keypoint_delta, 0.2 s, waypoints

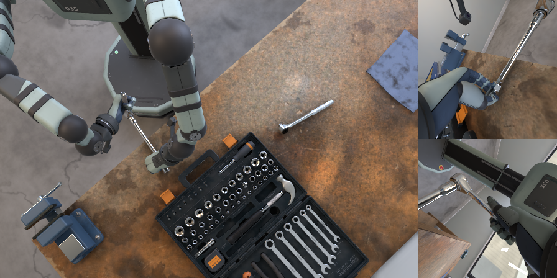R -202 889 205, 86 46 24, -33 15 93, 0, tips 54 81 66, 19 37 49, 4 36 44, -10 35 39. L -158 967 37, 6 100 -3, 91 -4 40, 15, tips 12 -26 104, 17 -54 105, 4 -53 105, -11 -50 102. Camera 984, 0 99 11, 100 0 0

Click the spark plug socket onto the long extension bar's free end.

R501499498500501500500501500t500499501i500501498m500503500r500502500 L500501500486501495513499507t502471487i500518493m500510496r501505498
